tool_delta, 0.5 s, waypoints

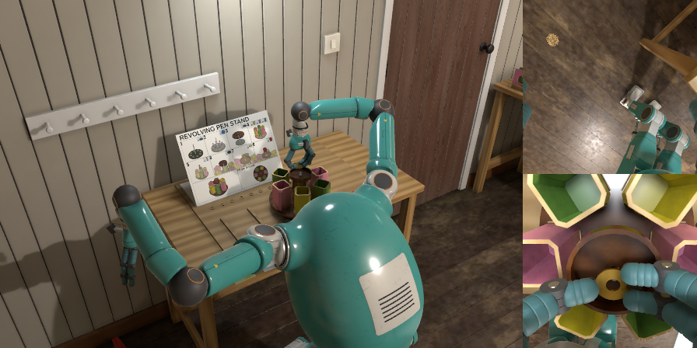R 109 1024 1602, -3 100 -3, 84 4 55, 16, tips 0 -17 130, 12 16 130, -12 17 131. L -381 989 1054, 0 100 0, 32 0 95, 126, tips 0 75 145, 12 -74 147, -12 -74 147. Base. Camera 1998, -2 55 84, 100 3 0

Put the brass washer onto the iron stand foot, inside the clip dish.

R498501512500500500485t500508496i500496497m500493497 B500500500
